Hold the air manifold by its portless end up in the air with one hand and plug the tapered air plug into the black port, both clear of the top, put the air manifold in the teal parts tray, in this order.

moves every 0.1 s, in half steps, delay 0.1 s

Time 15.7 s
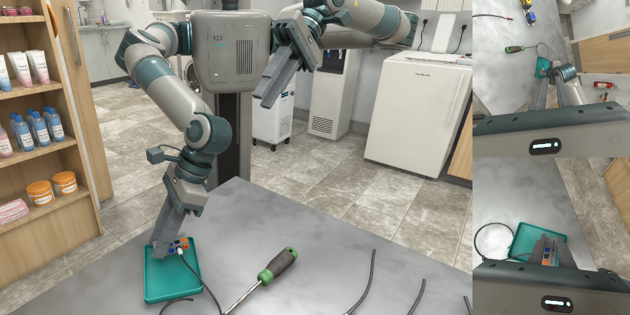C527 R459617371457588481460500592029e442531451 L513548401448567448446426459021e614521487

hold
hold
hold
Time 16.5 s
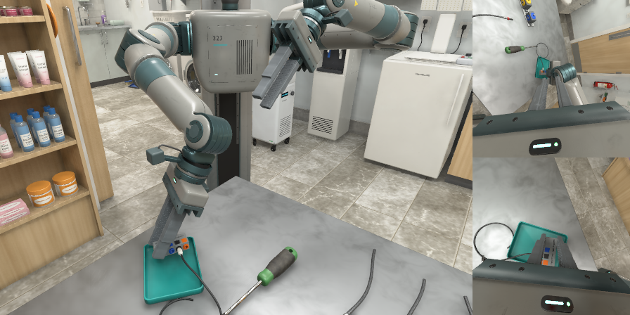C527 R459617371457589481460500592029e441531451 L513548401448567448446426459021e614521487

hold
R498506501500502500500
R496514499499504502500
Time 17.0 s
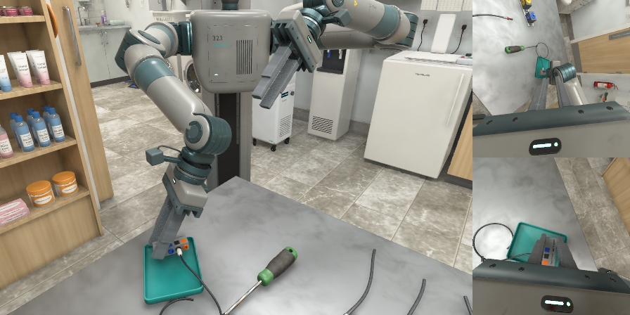C527 R458619370457588482461500592029e443533451 L513548401448567448446426459021e614521487

R499518502
R499518504
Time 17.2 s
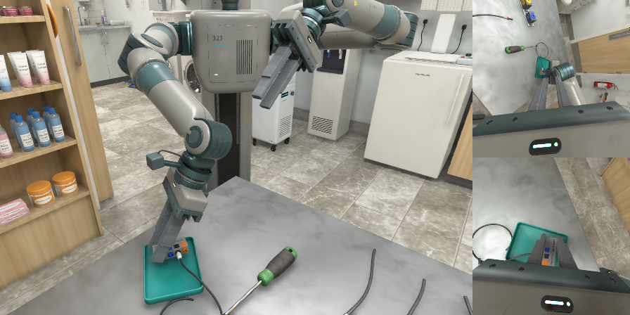C527 R458620370456588482461500592029e443534451 L513548401448567448446426459021e614521487

R499516504
R499510504
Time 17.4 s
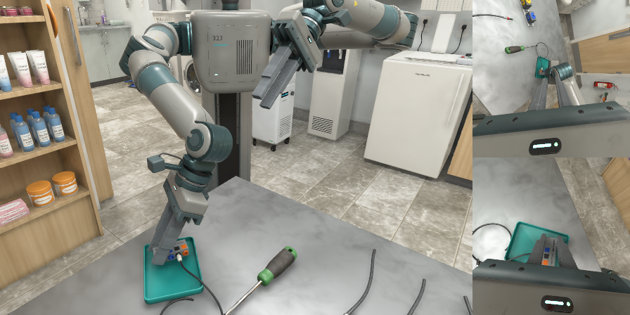C527 R458622370456588482461500592029e444535451 L513548401448567448446426459021e614521487

hold
L499498502
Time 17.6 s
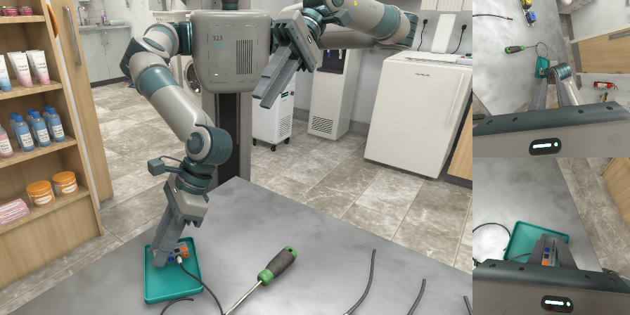C527 R458623370456588482461500592029e444536451 L513548401448567448446426459021e614521487

hold
hold
R499500502500500500513
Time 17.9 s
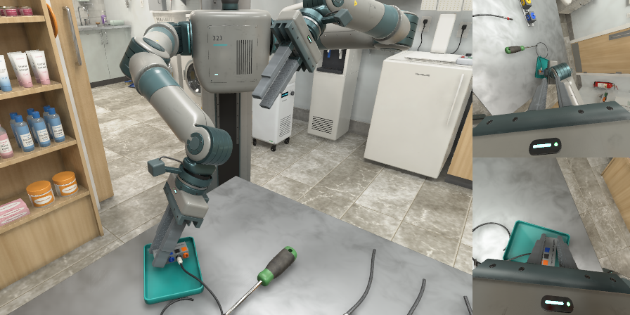C527 R458623370457588482461500592029e444536451 L513548401448567448446426459021e614521487

hold
hold
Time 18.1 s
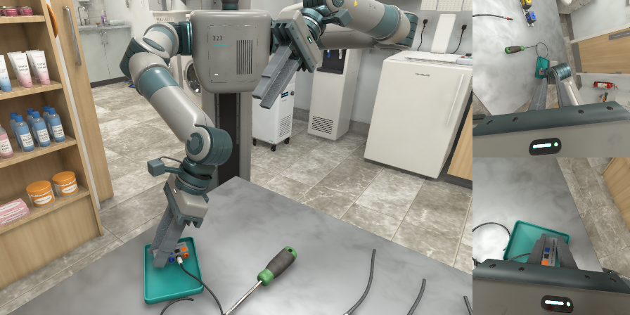C527 R458623370457588482461500592042e444536451 L513548400448567448446426459021e614521487

hold
R499490504
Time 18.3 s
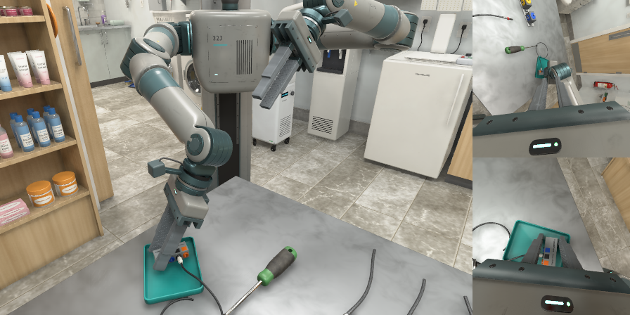C527 R459623370457588482461500592042e444536451 L513548400448567448446426459021e614521487

R499478504
R499458504e504476499
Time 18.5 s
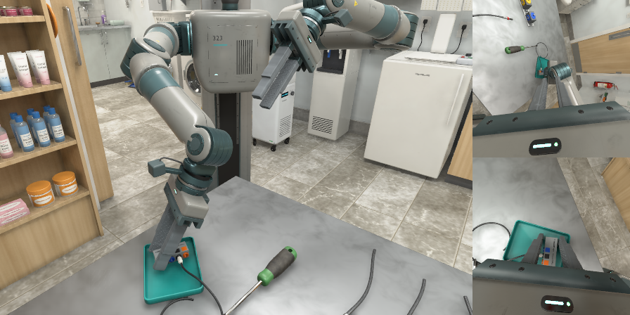C527 R458622370457588482461500592042e444535451 L513548400448567448446426459021e614521487

R503438505
R506418508
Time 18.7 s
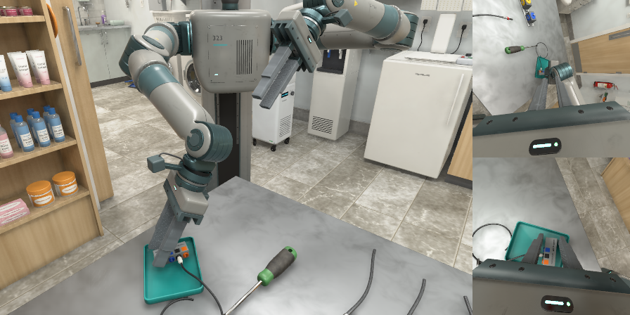C527 R459617370456588482461500592042e443532451 L513548401448567448446426459021e614521487

R510402509
R514398510
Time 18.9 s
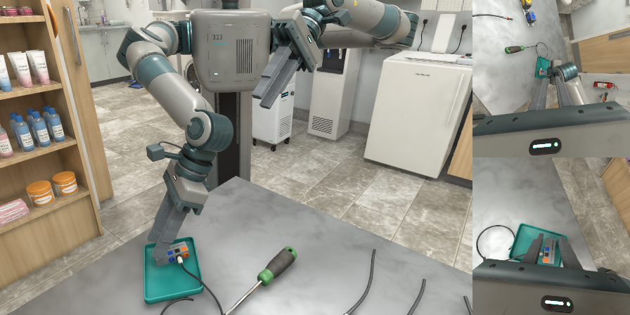C527 R459612371457588482461500592042e442527451 L513548401448567448446426459021e614521487

R514406508
R512428508
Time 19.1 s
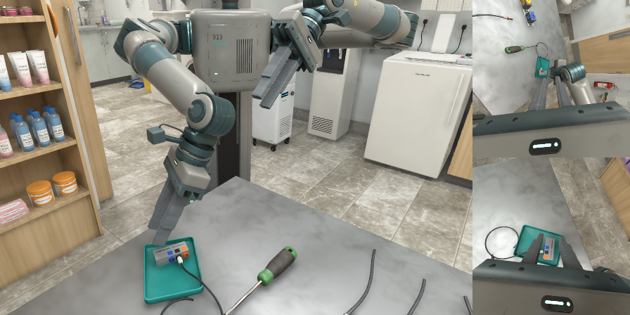C527 R461603371457588482461500592042e442523452 L513548401448567448446426459021e614521487

R507456506
hold
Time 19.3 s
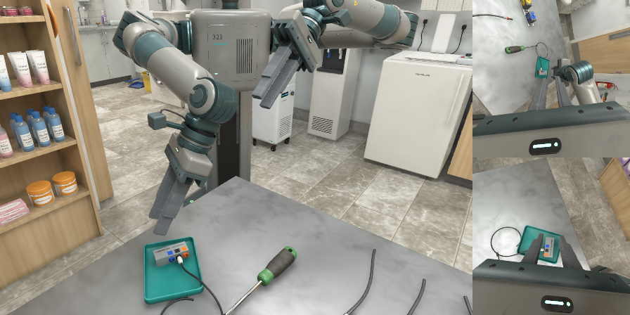C527 R461600371457588482461500592042e442520452 L513548401448567448446426459021e614521487

R501492504
hold
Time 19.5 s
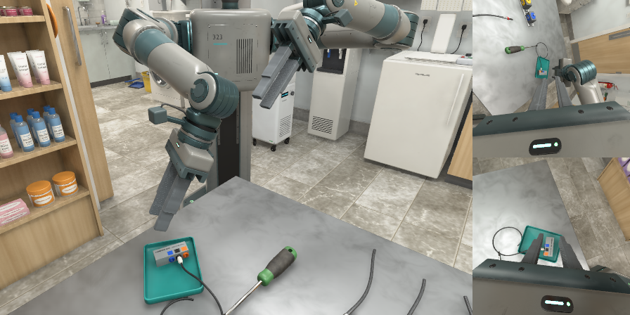C527 R462599372457588482461500592042e442520452 L513548401448567448446426459021e614521487

hold
hold
